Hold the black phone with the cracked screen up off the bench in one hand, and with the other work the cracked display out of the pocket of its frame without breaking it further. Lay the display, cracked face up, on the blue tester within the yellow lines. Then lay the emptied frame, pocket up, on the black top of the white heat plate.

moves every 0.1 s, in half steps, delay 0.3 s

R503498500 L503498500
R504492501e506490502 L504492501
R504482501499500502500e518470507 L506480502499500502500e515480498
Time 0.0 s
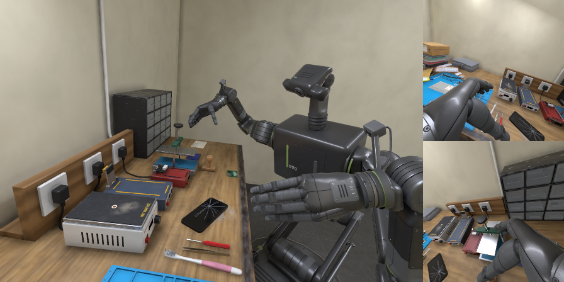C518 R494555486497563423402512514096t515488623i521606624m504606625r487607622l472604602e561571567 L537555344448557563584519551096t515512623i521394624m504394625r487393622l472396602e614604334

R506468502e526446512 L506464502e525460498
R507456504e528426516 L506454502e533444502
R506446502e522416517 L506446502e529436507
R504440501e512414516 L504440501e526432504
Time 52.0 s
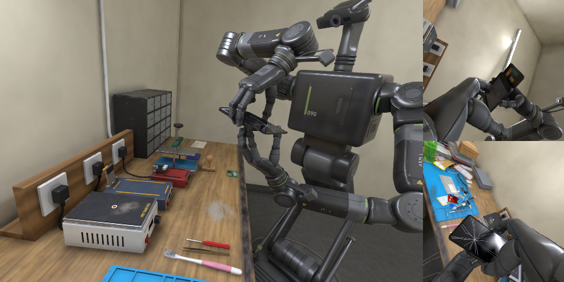C518 R527527382494599511412500453069t515505624i524589625m506589626r490543556l478541551e516479459 L537535389489403521588500547090t515505625i521401626m504401626r487401622l472402606e634573364

R485494493497476497500 L443498493513476509500
R487494491497478497500 L443498490515478510500
R487492491496478499500 L444498485514478512500e417476553
R488492492496480499500 L447496485514480512500e417464544
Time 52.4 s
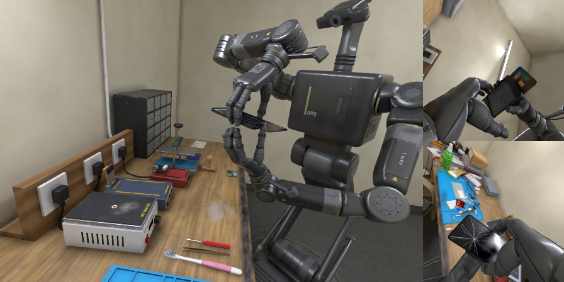C518 R524526380495600508420501440069t515505624i524589625m506589626r490543556l478541551e513481463 L527535387492401511580500560090t515506625i521401626m504401626r487401622l472400605e623576375

R488494492497480497500 L458486484509480508500e431460525
R491494492497482497500 L472478486505482504500e450464509
R492494493497486497500 L485474487500484500500e470472495
R497494495497488497500 L492472491498488499500e480480493
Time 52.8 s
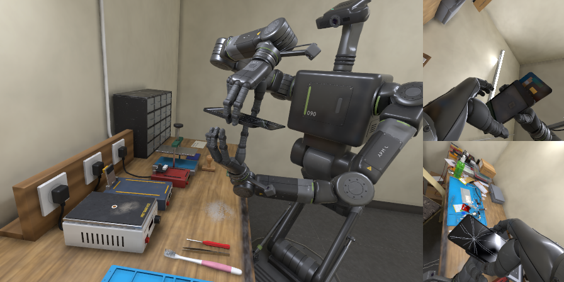C518 R521525378495600504430500429069t515505624i524589625m506589626r490543556l478541551e511483466 L516535384499400502570500572090t515506625i521401625m504401626r487401622l472400605e606572385

R500496497 L498474496e491486489
Rt504537494 L501476498500498500500e495488488
L503480500e496490486
L503482500e496490486
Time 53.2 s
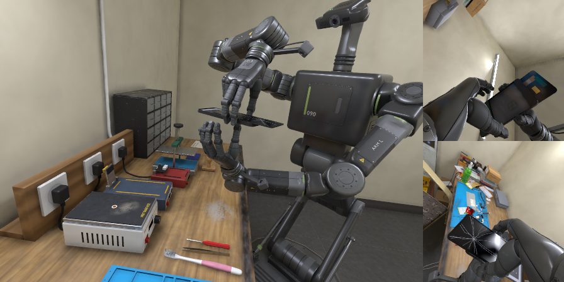C518 R519524376497600502437500422069t515505624i524589625m506589626r490543556l478541551e509484469 L512531382499400502562500578090t515506625i521401626m504401626r487401622l472400605e599566386

hold
hold
hold
hold
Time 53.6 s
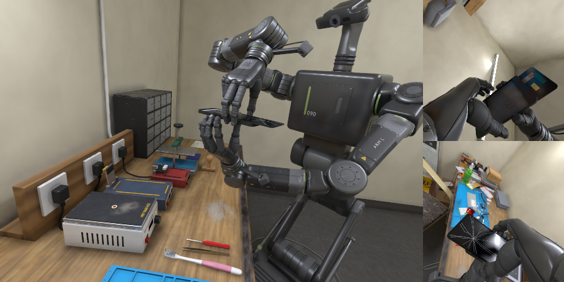C518 R519524376497600502438500422069t516505624i524589625m506589626r490543556l478541551e509485469 L512527382499400501562500578090t515506625i521401626m504401626r487401622l472400605e598564383

hold
hold
R504498498
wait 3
R504496501 Lt500497500i500505500m500504500r500504500l501504502
Rt501537494
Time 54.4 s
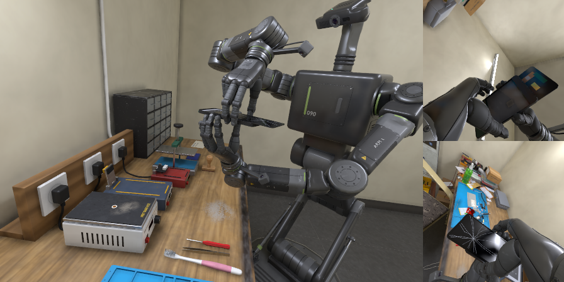C518 R519524376497600502438500422069t516505624i524589625m506589626r490543556l478541551e509485469 L512527382499400501562500578090t515506625i521401626m504401626r487401622l472400605e598563383

Li500504500m500504500r500504500l500504502
Lt500497500i500504500m500505500r500504500l500504502
R503498500 Li500504500r500504500l500504502
Lt500497500i500504500m500505500r500504500l500504502
Li500504500m500505500r500504500l500504501
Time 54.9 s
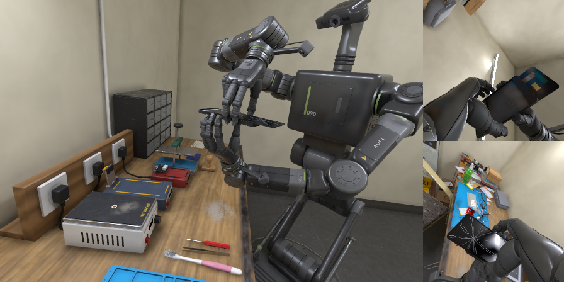C518 R519524376497600502438500422069t516505624i524589625m506589626r490543556l478541551e509485469 L512527382499400501562500578082t515502625i521406626m504405626r487405622l472405607e598563383

Lt500498500i500504500m500505500r500504500l500505501
Lt500498500i500499500m499500500r500504500l500506500
Lt500497500i500502500m500501500r500505500l500502500
Lt500483500i500509500m500505499r500502500
Lt501469499i500517500m500509499r500503500
Lt501465497i500518499m500510499r500504500
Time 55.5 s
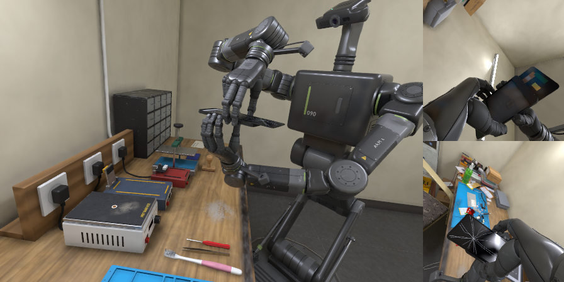C518 R519524376497600502437500422069t516505624i524589625m506589626r490543556l478541551e509485469 L512527382499400501562500578074t515499625i521410625m504411626r487412622l472415609e598563383

Lt502465496i499519499m500512499r500505500l500501500
Ll500502500
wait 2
Rt500519499i499490500m500490499
Rt499500500i500499500m500499500
Rt500499500i500501500m500501500
Rt500499500i500502500m500502500
Rt500499500i500502500m500502500
Rt500498500i500502500m500502500
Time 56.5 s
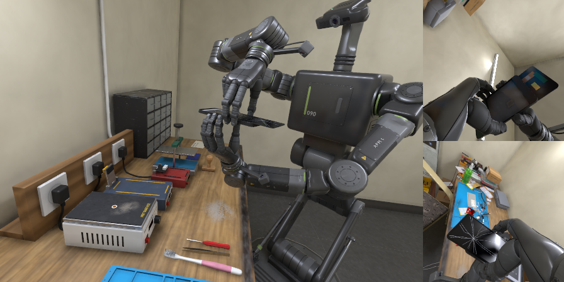C518 R519524376497600502437500422072t516503624i524590625m506590626r490543556l478541551e509485469 L512527382499400501562500578070t515496625i520412626m504412625r487412622l472416609e598563383

Rt500492500i500508500m500508500r500498504l500500502 Lt500466496
Rt500491500i500509500m500509500r500499503l500499503
Rt499494500i500505500m500506499r500498507l501498506
Rt499499500i500499500m500500499r500500504
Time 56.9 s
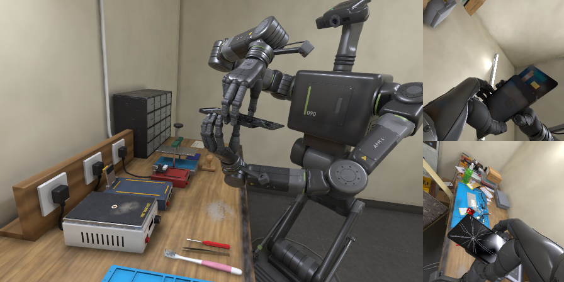C518 R519524376497600502438500422077t516501624i524593625m506593626r490543556l478541551e509485469 L512527382499400501562500578070t516496625i520412626m504412625r487412622l472416609e598563383

Rr500500504l500500503
Rt500501500r500500502l500500502
R503498500r500500502l500500502 Lt499466496
hold
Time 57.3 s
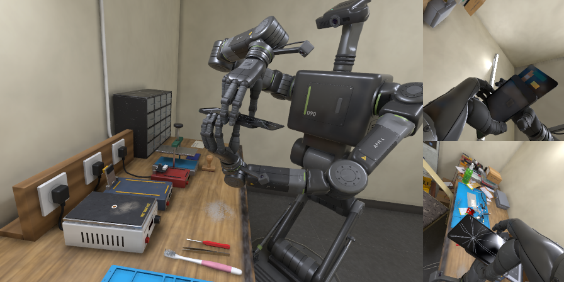C518 R519524376497600502438500422090t515494624i524599625m506599625r490542563l479539557e509485469 L512527382499400501562500578070t516496625i520412626m504412625r487412622l472416609e598563383

Rr500499501
R503494500r500499501
R504480498
R507462498
R516460490r500500501
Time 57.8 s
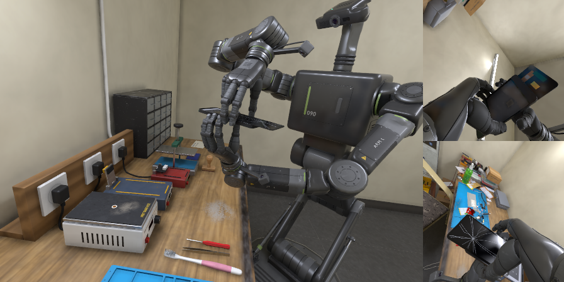C518 R519524376497600502438500422089t515494624i524599625m506599625r490541565l478539559e509485469 L512527382499400501562500578070t515496625i520412626m504412626r487412622l472416609e598563383

R527466481498500499500e517478480
R540480469497500497500
R550488461497500497500 L503496500
R557494456495500496500
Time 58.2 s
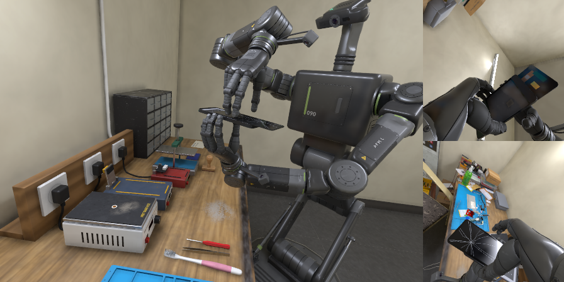C518 R521518375497600502438500422089t515494624i524599625m506599625r490540566l478539559e510482468 L512527382499400501562500578070t515496625i520412626m504412626r487412622l472416609e598563383

R552494458495500496500 Lt498466496i500520499
R536496473
R516496490
hold
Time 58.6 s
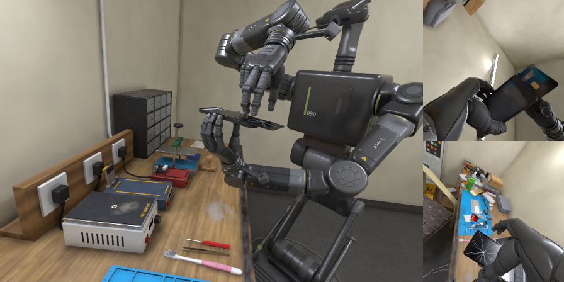C518 R530516367500600500438500422089t515494624i524599625m506599625r490540566l478539559e515480460 L512527382499400501562500578070t515496625i520412626m504412626r487412622l472416609e598564383

hold
Lt502466496
R502498501499500502500t500503500i500497500m500497500
R508502507489500509500t500509500i500491500m500491500
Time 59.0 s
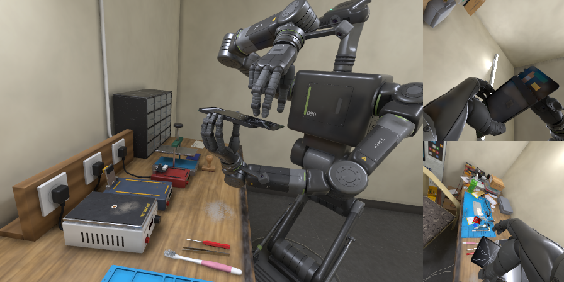C518 R533516365501600499438500422089t515494624i524599625m506599625r490540566l478539559e517480456 L512527382499400501562500578070t513496625i521412626m504412626r487412622l472416609e598563383

R512504513479500518500t500512500i500488500m500488500
R515506519471500525500t500512500i500488500m500488500e485494529
R515506519471500525500t500512500i500488500m500488500e486494528
R517508520471500525500t500511500i500488500m500488500e489498522
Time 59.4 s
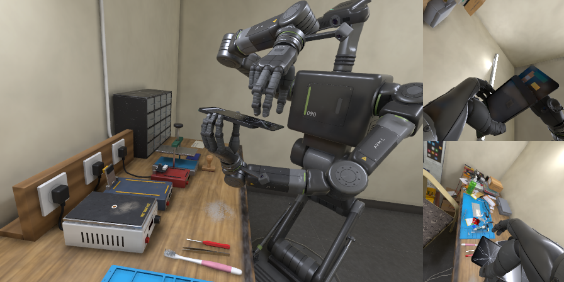C518 R534516365497600495438494422077t515500624i524592625m506593625r490540566l478539559e517480457 L512527382499400501562500578070t514497625i521412626m504412626r487412622l472416609e598564383

R517508517471500525500t500510500i500489500m500488500e490506515
R517508517471500525500t500509500i500495500m500495500e492508509
R515508516471500525500t500502500i500496500m500496500e495508503
R515510516471500525500t500503500e497510497
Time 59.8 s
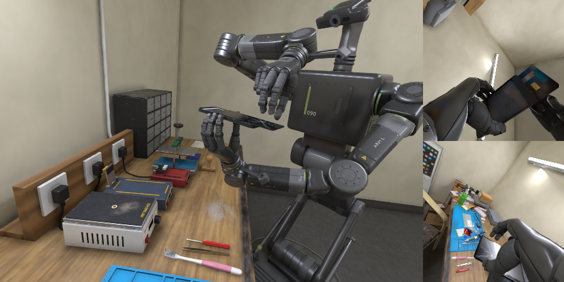C518 R536518368480595475441468426047t515515624i524577625m506577625r490540566l478539559e514479463 L512527382499400501562500578070t514497625i521412626m504412626r487412622l472416609e598563383

R517510517472500526500
R517510517472500526500t501511498i499494499m500495499r500500498l501500499 Lt503466496
R515508516471500525500t500502500i500499500m500499500r500499500l501500500
R515510516469500526500t500499500i500501500m500501500
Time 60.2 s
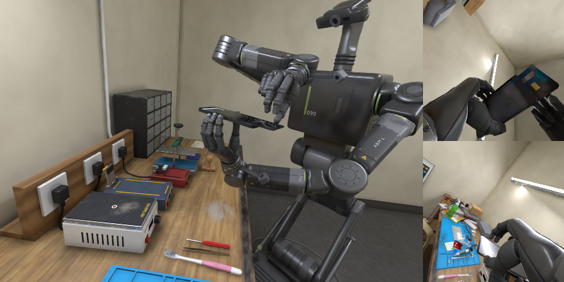C518 R538519370465583456448444435036t515520625i524571625m506572625r490540566l478539559e513481464 L512527382499400501562500578070t514497625i521412626m504412626r487412622l472416609e598563383

R517512514471500525500r500500501e507516474
R517512514471500525500i500502500
R515510513471500525500
R514510515472500526500e507540471 Le498500499
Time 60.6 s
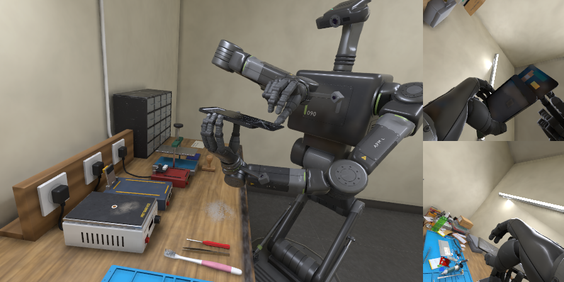C518 R540521373451565441460424449032t515524624i524570625m506571625r490540566l479539559e513485460 L512527382499400501562500578070t516497625i521412626m504412626r487413622l472416609e598563383

R511510512473500525500e501548477
R502510501477500520500e496548486
R491508486483500514500e494538495
R478504470e489532506
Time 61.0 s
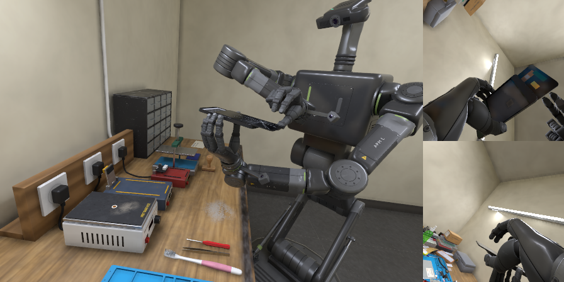C518 R542523375442543431475410465034t515522624i524571625m506571625r490540566l479540559e515489454 L512527382499400501562500578070t516497625i521412626m504412626r487413622l472416609e598563383

R472502462e485532514 Lt500466496m501511498
R470500461e487540515
R474500466e487536515
R477498472e488528514
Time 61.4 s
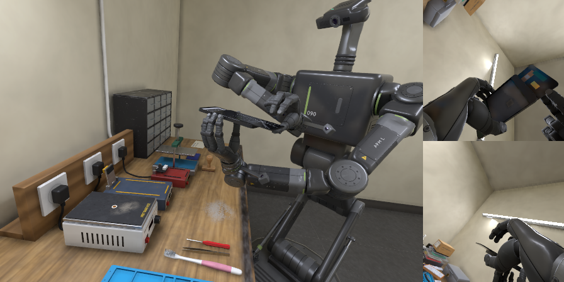C518 R539524372439531427482405474034t515522624i524571625m506571625r490540566l479540559e514498453 L512527382499400501562500578070t516497625i521412626m504412626r487413622l472416609e598563382

R483498477e493522508
R491496486
hold
hold
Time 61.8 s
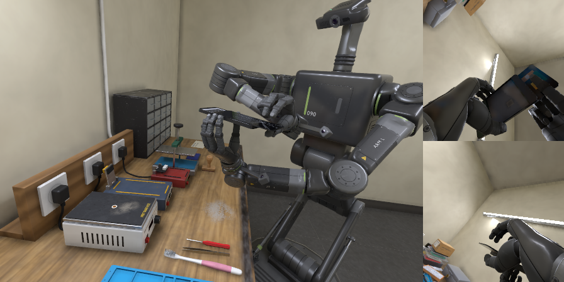C518 R533524365439532427482405474034t515522624i524571625m506571625r490540566l479540559e512505455 L512527382499400501562500578070t515497625i521412626m504412625r487413622l472416609e598563383

hold
Rt500505500i500496500m500496500
hold
R503498500i500496500m500496500
Rt500504500i500496500m500496500
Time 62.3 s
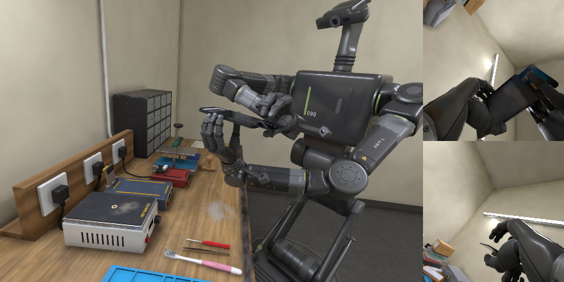C518 R532524364439532427482405474034t515522624i524571625m506571625r490540566l479540559e511506456 L512527382499400501562500578070t515497625i521412626m504412625r487413622l472416609e598563382

Ri500496500m500496500
Rt500504500i500496500m500496500
Rt500504500i500495500m500496500
Ri500495500m500496500
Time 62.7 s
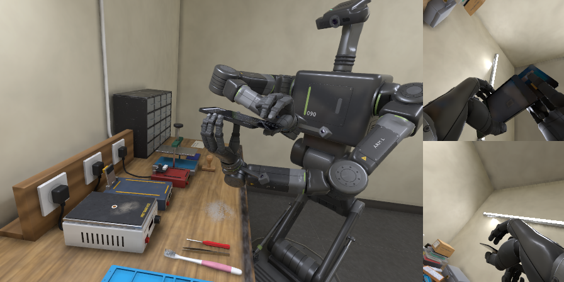C518 R532524364439532427482405474022t515528624i524566625m506566625r490540566l479540559e511506456 L512527382499400501562500578070t515497625i521412626m504412625r487413622l472416609e598563382

Rt500504500i500495500m500496500
Rt500504500i500495500m500496500 Lt499466496
Ri500495500m500496500
Rt499504500i500495500m500496500
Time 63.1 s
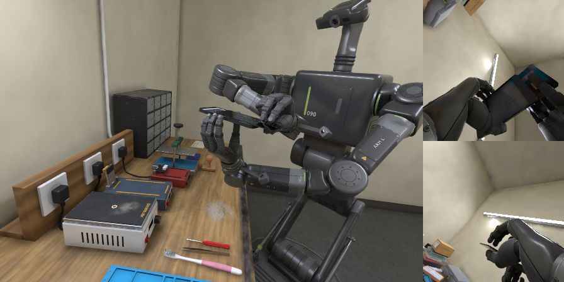C518 R532524364439532427482405474012t515533624i524560625m506561625r490540566l479540559e512506456 L512527382499400501562500578070t515497625i521412626m504412625r487413622l472416609e598563382

Rt499504500i500495500m500496500
Rt500504500i500496500m500495500
Rt500499500i500499500m500495500
Rt501505498i499497498m500499499r500500499
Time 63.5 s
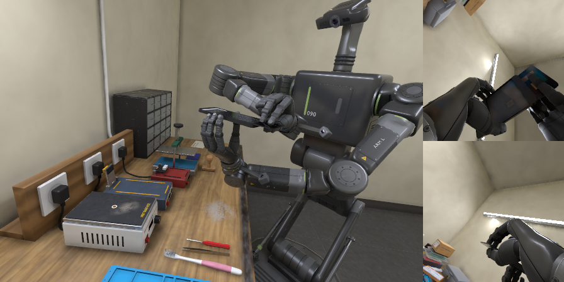C518 R532524364439532427482405474003t515537624i524554626m506556625r490540566l479540559e512506456 L512527382499400501562500578070t514497625i521412626m504412625r487413622l472416609e598563382

Rt501513495i498494497m500498497r500500497l500500498
Rt502520492i498492496m500495496
Ri498491497m500494497r500500497l500500497
Rt502517494r500500497
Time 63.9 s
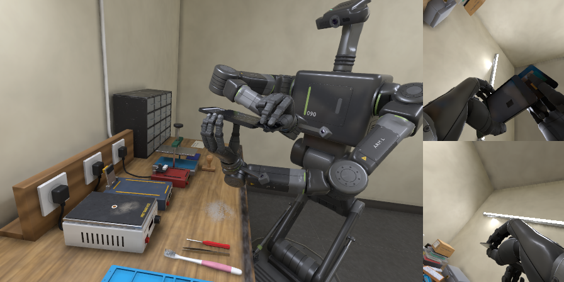C518 R533524364439532427482405474000t515537624i524552625m506553625r490540566l479540559e512506456 L512527382499400501562500578070t514497625i521412626m504412625r487413622l472416609e598563382

Rl501500498
Rr500500497l501501498
Rt501518493l500501498
hold
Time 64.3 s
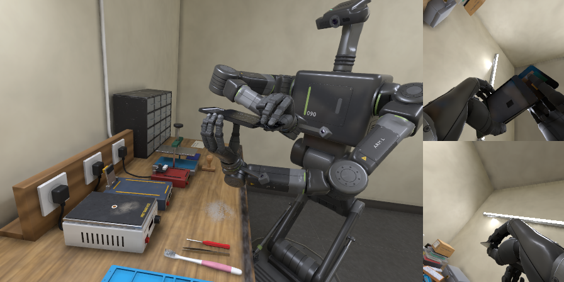C518 R533524364439532427482405474000t515539624i524551625m506552624r490540562l479540556e512506456 L512527382499400501562500578070t514497625i521412626m504412625r487413622l472416609e598563382

Rr500501497l500500498 Lt501465496
hold
R502492501e499508504
R503484500r499501498l500501498e496510507
R503476500e494512510
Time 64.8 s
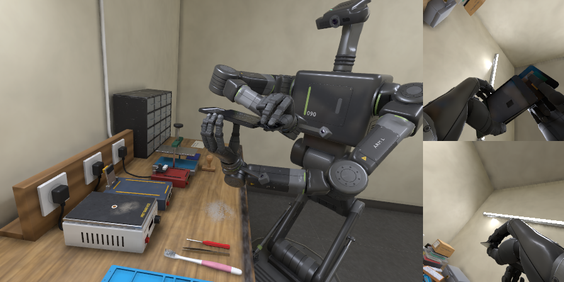C518 R532524364439532427482405474000t515539624i524551625m506552624r490541560l479541553e512506456 L512527382499400501562500578070t514497625i521412626m504412625r487412622l472416609e598563382

R503468503
R503460503
R500454503
R493460505504496498500
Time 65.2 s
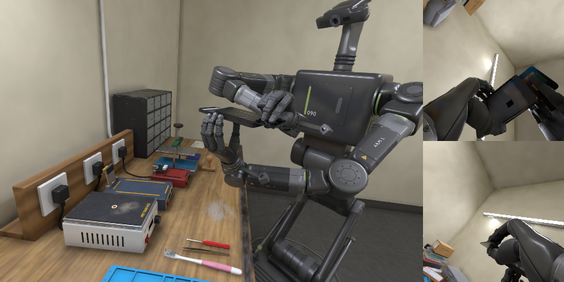C518 R533522364439532427482405474000t515539624i524551625m507552624r490542557l478541551e511508457 L512527382499400501562500578070t514497625i521412626m504412625r487412622l472416609e598563383

R484466510510494498500
R471472518515492495500e478462553
R461476524522490493500e474452573 Lt502465496
R448480529529486488500
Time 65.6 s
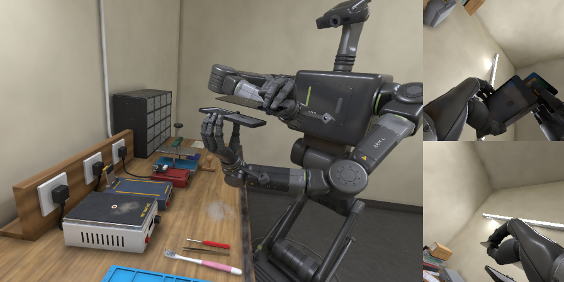C518 R532514364440532427482405473000t515539624i524551625m507552624r490542556l478541551e510504460 L512527382499400501562500578070t514497625i521412626m504412625r487412622l472416609e598563383

R443484532535484488500 L507498501500502500500
R441488534535484488500 L524502500500508500500e522508472
R444490534533484486500 L545502494498516499500e545514449
R445492529533484486500 L559504490498522499500
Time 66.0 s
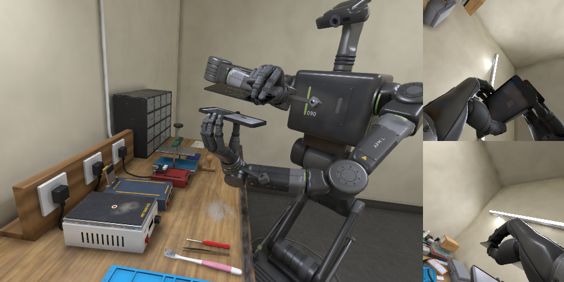C518 R524510368447546429479411459000t515539624i524551625m507552624r490542556l478541551e505496473 L512527382499400501562500578070t515497625i521412626m504412625r487413622l472416609e598563383

R447492528533484486500 L563504491498524499500
R445492529532484488500e516446564 L562504496498524499500
R445494529532484488500 L561504494497524500500
R445496529532486488500 L559504493497524500500
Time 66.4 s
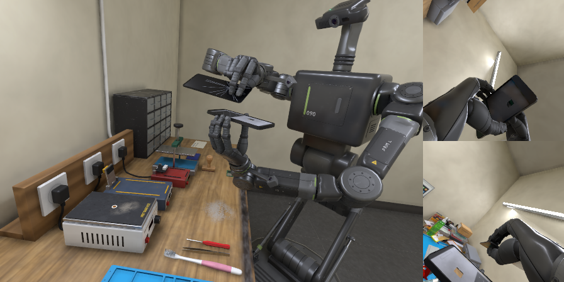C518 R513510375460566436477425437000t515539624i524551625m507552624r490542556l478541551e503488492 L519528381498400502569500572070t515497625i521412626m504412625r487413622l472416609e606565375

R449500528532486488500 L556504493497522500500
R451508526529488488500e526444512 L538502496500514500500
R452518525526488488500e516468503
R455530524525488490500e498502499
